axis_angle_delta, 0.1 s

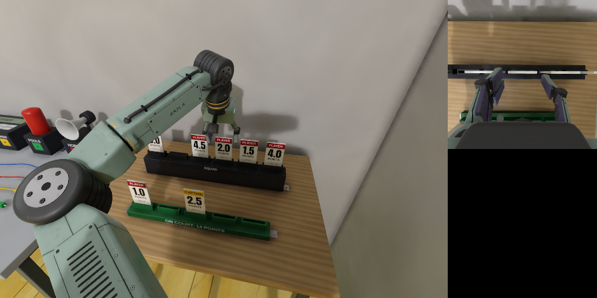R 811 128 200, 38 0 -92, -1 -100 0, 72. Camera 242 16 543, 81 15 -56, 19 -98 0

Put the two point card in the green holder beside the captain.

position: 1.3 0.0 -3.0; rotation: -0.69 -0.64 -0.33 0.1
